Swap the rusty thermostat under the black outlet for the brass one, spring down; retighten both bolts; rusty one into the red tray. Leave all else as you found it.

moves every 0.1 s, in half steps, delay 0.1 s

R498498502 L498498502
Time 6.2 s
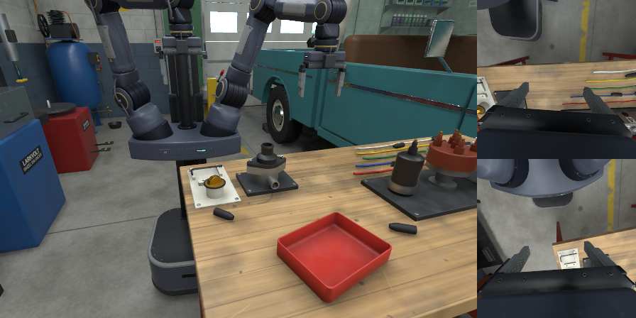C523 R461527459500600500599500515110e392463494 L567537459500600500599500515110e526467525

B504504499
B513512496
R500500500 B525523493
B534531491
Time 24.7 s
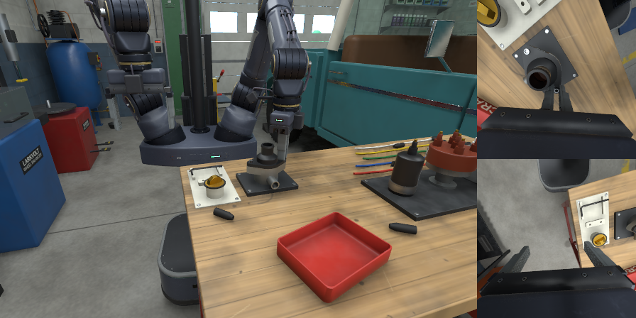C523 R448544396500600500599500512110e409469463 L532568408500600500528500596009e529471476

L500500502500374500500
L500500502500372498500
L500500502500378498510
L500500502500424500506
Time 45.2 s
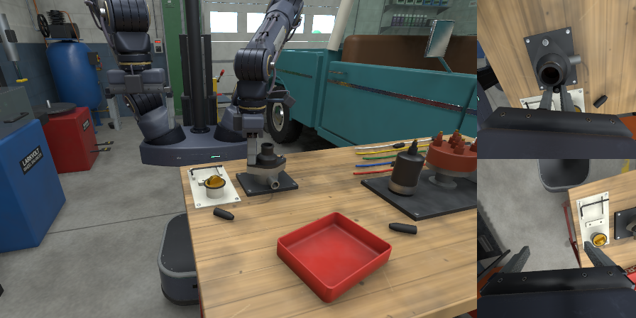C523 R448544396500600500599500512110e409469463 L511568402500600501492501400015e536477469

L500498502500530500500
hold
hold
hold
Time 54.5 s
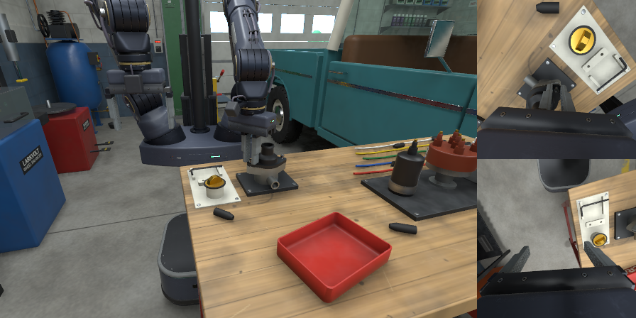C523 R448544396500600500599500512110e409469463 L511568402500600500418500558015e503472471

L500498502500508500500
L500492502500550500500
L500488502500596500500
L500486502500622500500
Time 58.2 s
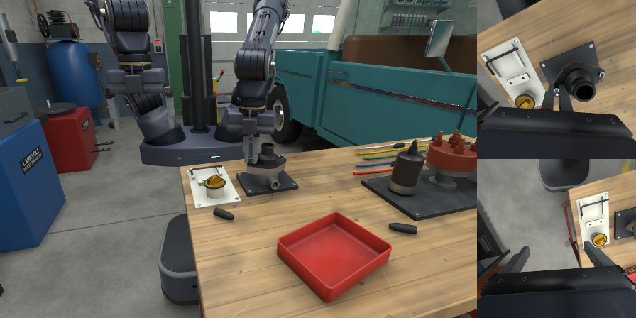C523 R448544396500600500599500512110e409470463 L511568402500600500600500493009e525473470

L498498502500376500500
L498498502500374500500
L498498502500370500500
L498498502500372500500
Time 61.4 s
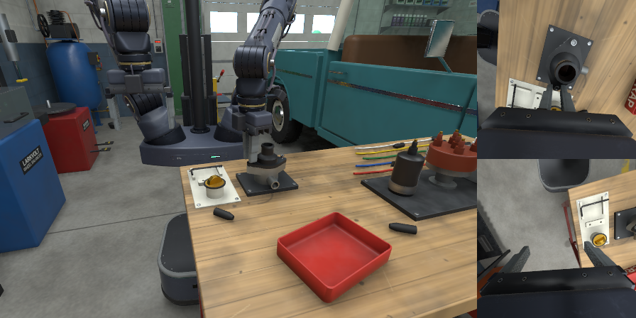C523 R448544396500600500599500512110e409470463 L510567402500600500539501408015e532475470

L500502502500618500485
L500500502500576500500
L500498502500532500500
hold
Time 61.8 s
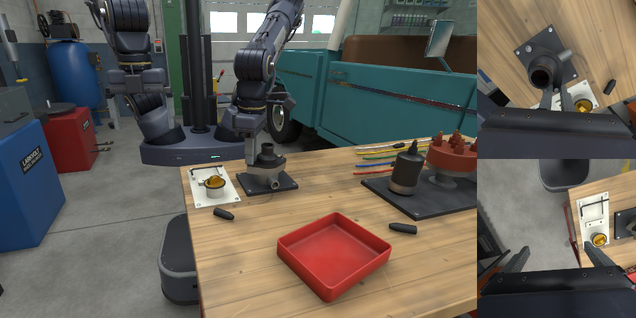C523 R448544396500600500599500512110e409470463 L511568402500600500464500407015e537477469

hold
hold
L498498502500490500500
L498498502500450500500
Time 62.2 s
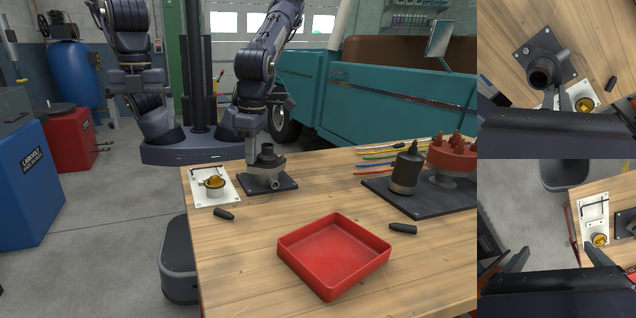C523 R448544396500600500599500512110e409470463 L511568402500600500462500408009e537477469

L498498502500404500500
L498498502500380500500
L500498502500372500500
L500498502500372500500
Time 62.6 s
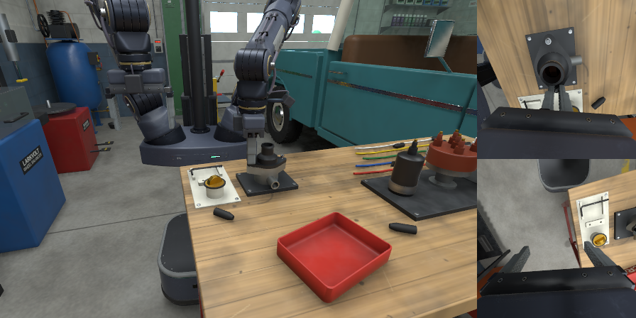C523 R448544396500600500599500512110e409469463 L511568402500600500516500401009e533476469

L500498502500372500500
L500498502500374500500
L498498502500374500500
L498498502500370500500
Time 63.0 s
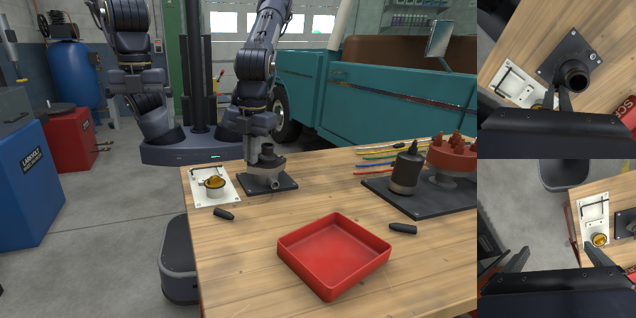C523 R448544396500600500599500512110e409470463 L511568402500600500587500450009e528474470

L498498502500372500500
L498498502500372500500
L500498502500374500500
L500498502500374500500
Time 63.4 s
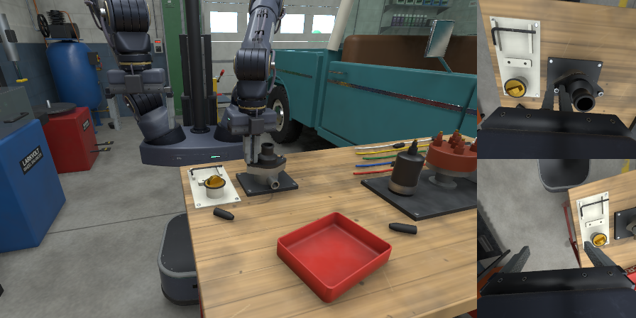C523 R448544396500600500599500512110e409470463 L511568402500600500592500538009e522472471

L500498502500374500500
L498498502500374500500
L498498502500372500500
L498498502500374500500
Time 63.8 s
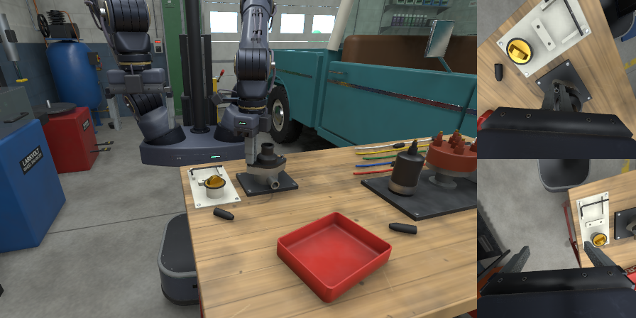C523 R448544396500600500599500512110e409470463 L511568402500600500528500596009e515472471

L498498502500372500500
L500498502500374500500e450502497
L500498502500380500510
L500498502500422500506
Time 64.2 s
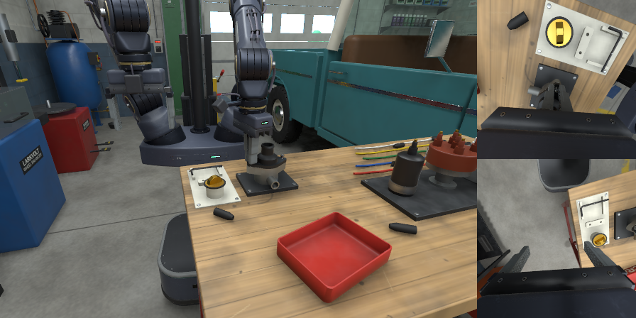C523 R448544396500600500599500512110e409469463 L511568402500600500443500582009e506472471

hold
hold
hold
hold
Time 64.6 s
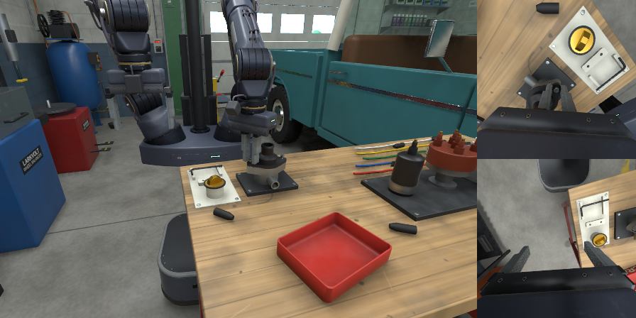C523 R448544396500600500599500512110e409469463 L511568402499600500418499558015e502472471

hold
hold
L500492502498550500500
L498488502498600500500
L498486502500624500500
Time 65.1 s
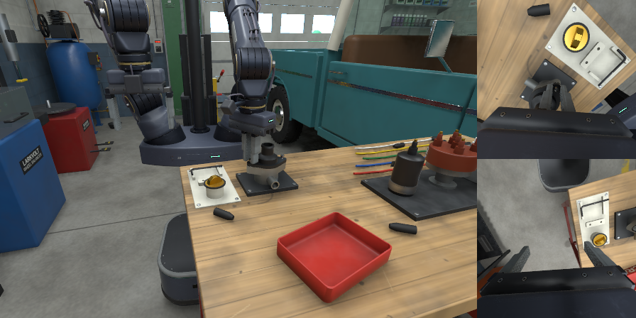C523 R448544396500600500599500512110e409469463 L511567402500600500433500575015e503472471

L498490502500626500500
L496492500500626500500
L494496500500624500500
L496498500500626500500
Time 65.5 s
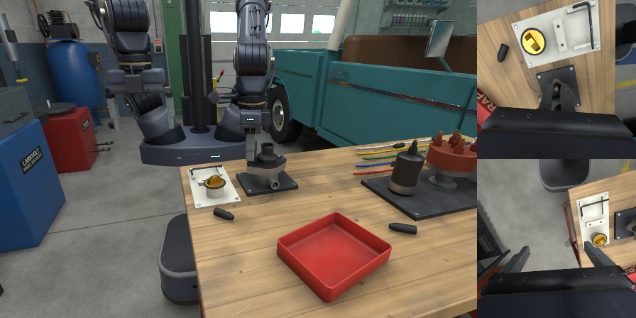C523 R448544396500600500599500512110e409469463 L510566402500600500516500599015e512471472

L498498502500628500500
L500498502500624500500
L500498504500628500500
L500500502500628500500
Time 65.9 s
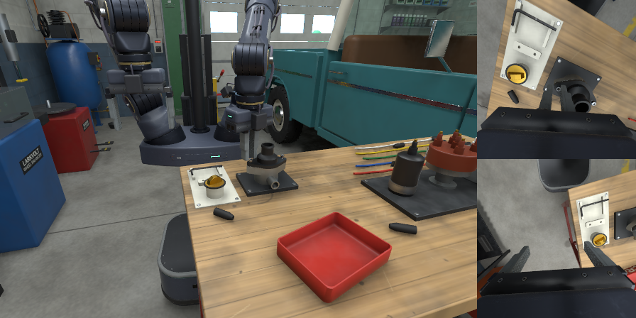C523 R448544396500600500599500512110e409469463 L510566402500600500587500549015e520472471

L500498502500628500500
L500498502500628500500
L500498502500626500500
L502504502500624500500
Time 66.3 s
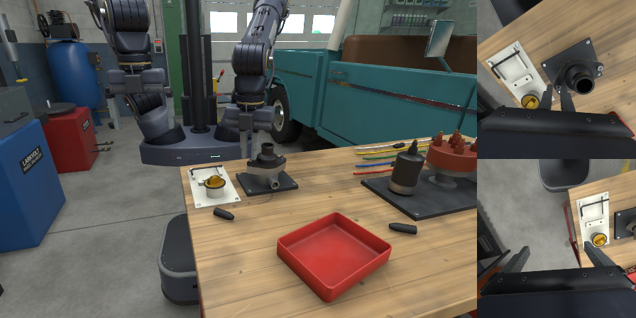C523 R448544396500600500599500512110e409469463 L510565402500600500593500462015e526473471

L504506502500626500500
L506510504500626500500
L504512504500628500500
L502508504500628500500
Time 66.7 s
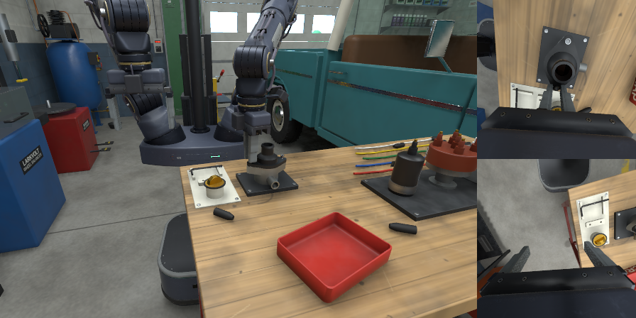C523 R448544396500600500599500512110e409469463 L511567402500600500529500404015e532475470

L500502502500618500485
L500498502500578500500
L500498502500530500500
hold
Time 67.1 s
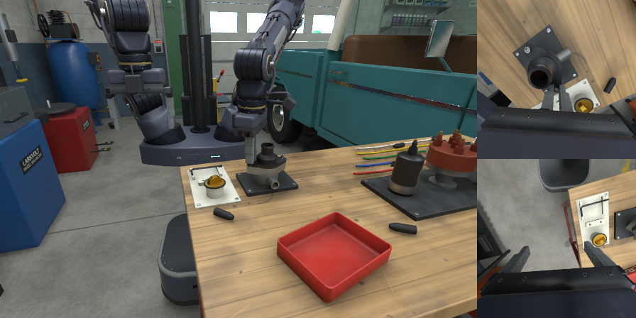C523 R448544396500600500599500512110e409469463 L511568402500600500462500407009e537477469

L500498502500492500500
L500498502500450500500
L500498502500404500500
L500498502500376500500
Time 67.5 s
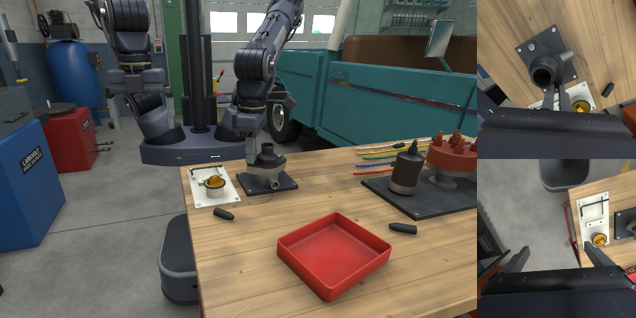C523 R448544396500600500599500512110e409469463 L511568402500600500482500402009e536477469

L500498502500372500500
L500498502500372500500
L500498502500372500500
L500498502500372500500
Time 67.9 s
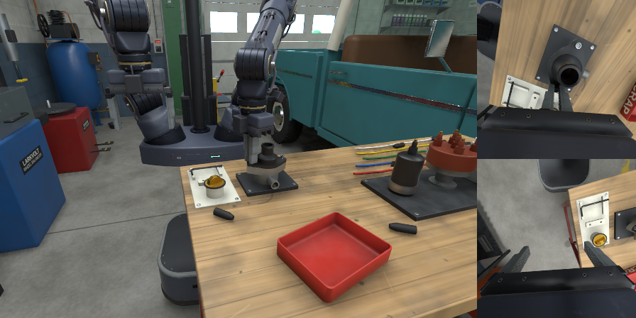C523 R448544396500600500599500512110e409469463 L511568402500600500567500425009e531475470

L500498502500374500500e464492502
L500498502500372500500
L500498502500374500500
L498498502500374500500
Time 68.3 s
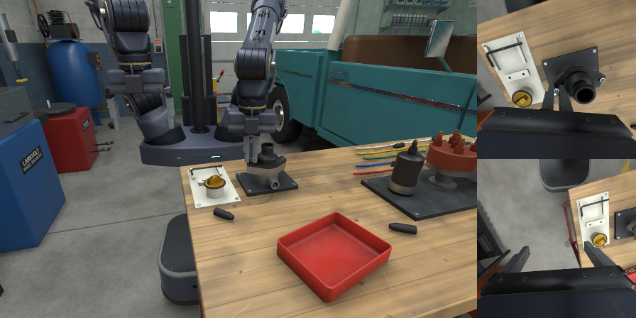C523 R448544396500600500599500512110e409469463 L511568402500600500600500505009e524473471

L498498502500374500500
L498498502500374500500
L498498502500372500500
L498498502500372500500
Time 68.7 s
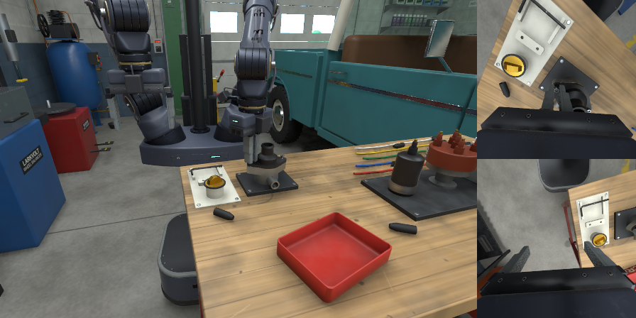C523 R448544396500600500599500512110e409469463 L511568402500600500559500581009e518472471

L498498502500372500500
L498498502500374500500
L498498502500374500500
L498498502500374500500
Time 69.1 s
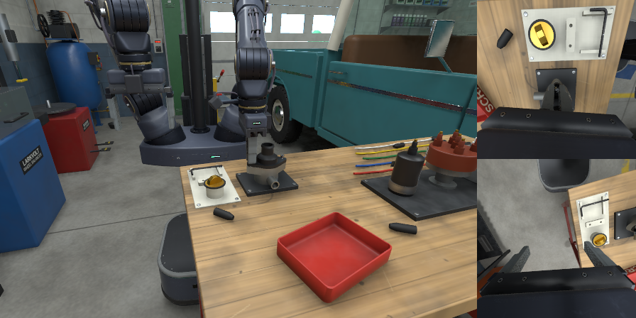C523 R448544396500600500599500512110e409469463 L511568402500600500473500596009e510471471

L498498502500382500510
L498498502500420500506
hold
hold
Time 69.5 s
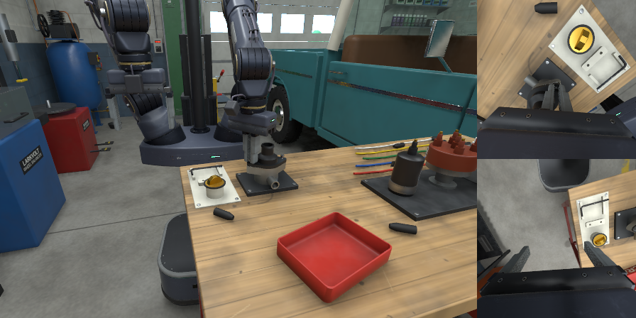C523 R448544396500600500599500512110e409469463 L511568402500600500418500558009e502472471

hold
hold
L502498502498508500500
L502494502498550500500
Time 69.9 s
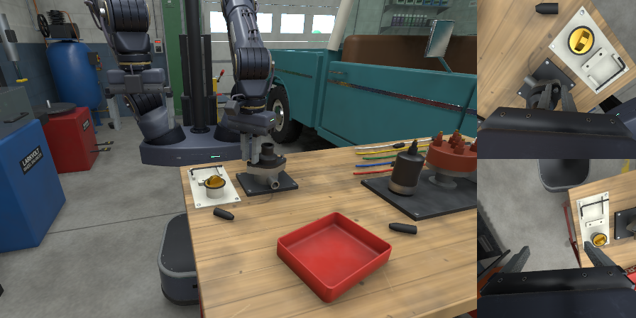C523 R448544396500600500599500512110e409469463 L510568402500600500419500558019e502472471

L500488502500596500500
L500486502500620500500
L498490502500628500500
L496494502500626500500
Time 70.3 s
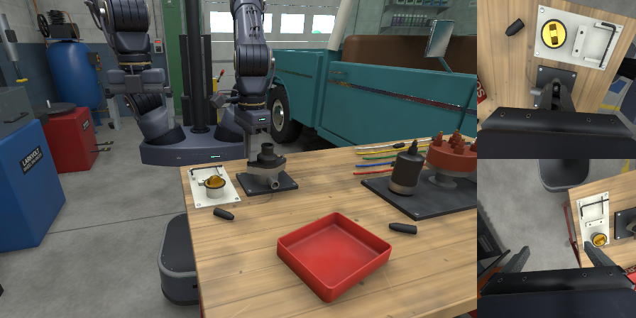C523 R448544396500600500599500512110e409469463 L511566402500600500471500596015e508471472

L494496500500628500500
L496498500500626500500
L498498502500624500500
L500498502500628500500
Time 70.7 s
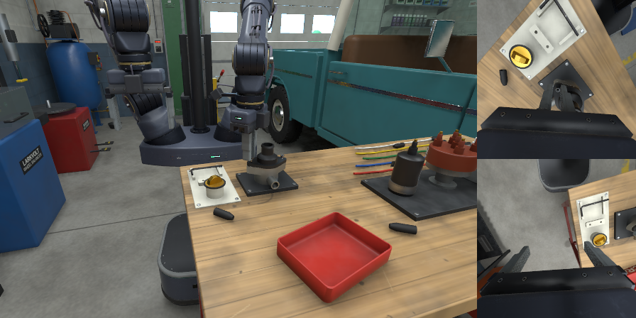C523 R448544396500600500599500512110e409469463 L510565402500600500557500582015e516471472

L500498502500626500500
L500498502500626500500
L500498502500628500500
L500500502500626500500
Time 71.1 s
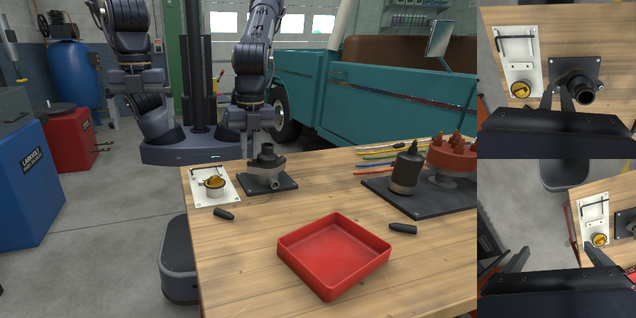C523 R448544396500600500599500512110e409469463 L510565402500600500600500506015e523472471

L500500502500626500500
L502502502500626500500
L504506504500626500500
L506510504500628500500
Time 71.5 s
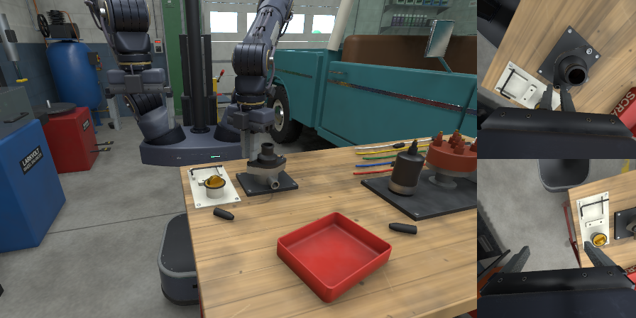C523 R448544396500600500599500512110e409469463 L510566402500600500568500426015e529474470

L504512502500628500500
L502508502500628500500
L500502502500618500485e518508495
L500498502498578500500
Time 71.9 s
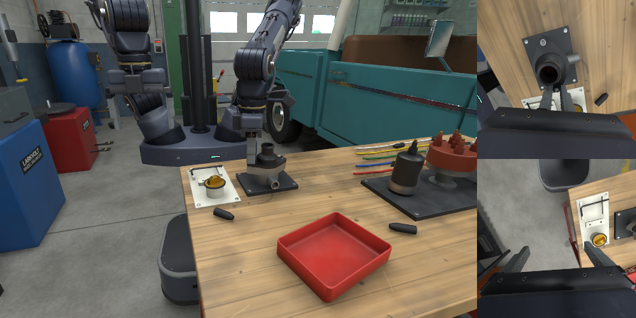C523 R448544396500600500599500512110e409469463 L511568402500600501485500401015e535476469

hold
hold
hold
L500500502500500500500
hold
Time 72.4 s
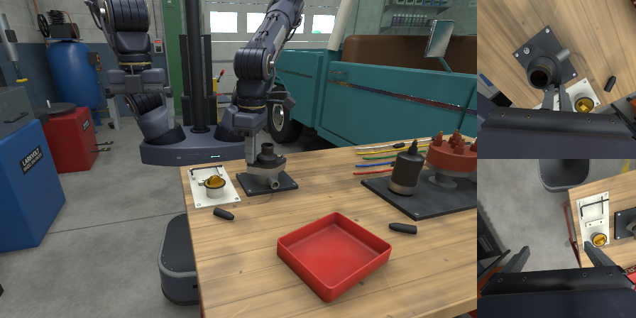C523 R448544396500600500599500512110e409469463 L511568402500600500462500407009e536477469

hold
L500498502500450500500
L500498502500400500500
L500498502500372500500
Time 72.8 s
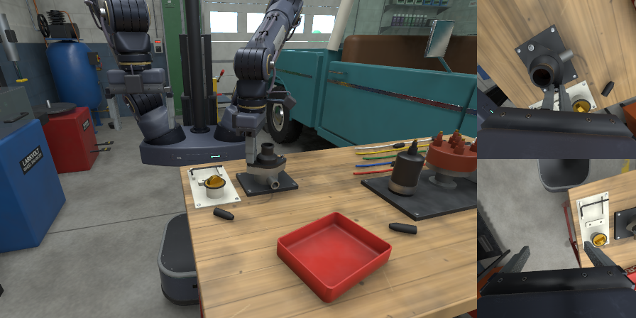C523 R448544396500600500599500512110e409469463 L511568402500600500483500401009e536476469

L500500502500376500500
L500498502500374500500
L500498502500372500500
L500498502500370500500
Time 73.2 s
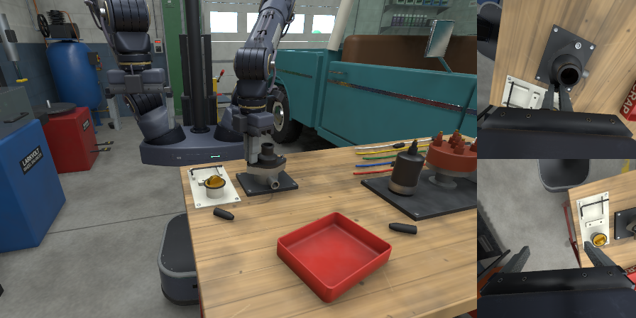C523 R448544396500600500599500512110e409469463 L511568402500600500566500425009e530474470

L500498502500372500500
L500498502500374500500
L500498502500376500500
L498498502500372500500
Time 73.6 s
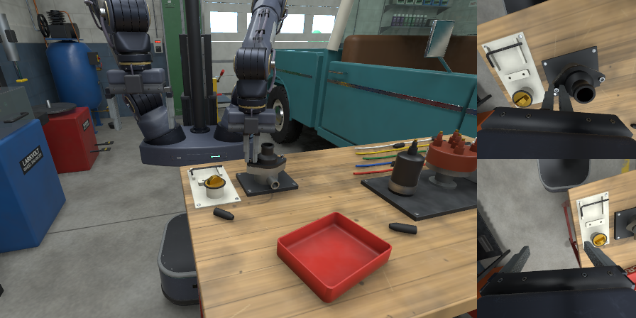C523 R448544396500600500599500512110e409469463 L511568402500600500600500505009e525473470

L498500502500374500500
L498500502500372500500
L498500502500374500500
L500500502500374500500e456498499
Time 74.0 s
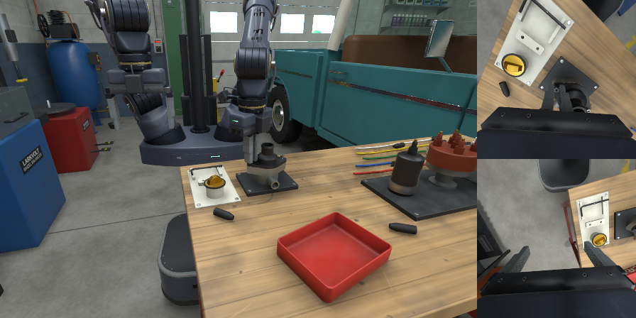C523 R448544396500600500599500512110e409469463 L511568402500600500559500581009e518472471

L500500502500370500500
L500498502500372500500
L500496504500372500500
L500494502500374500500
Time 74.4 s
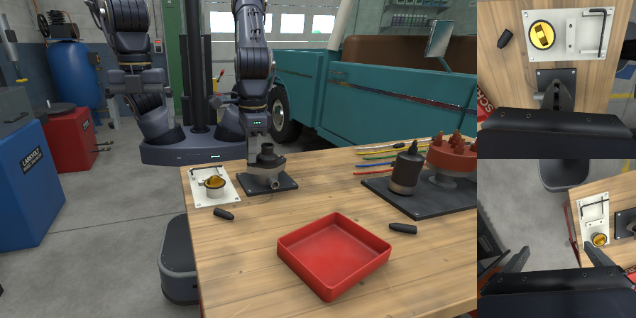C523 R448544396500600500599500512110e409469463 L511568402500600500472500596009e509471471

L500494502500384500500
L500496502500424500500
hold
L500498502500494500500
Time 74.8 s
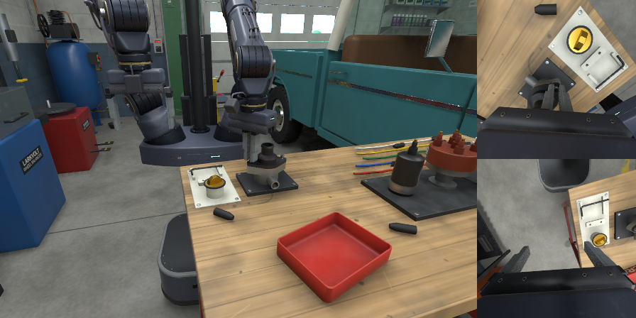C523 R448544396500600500599500512110e409469463 L511567402499600500419499558009e502472471

hold
hold
L500502502
L500504502500502500510
L500504502500500500506
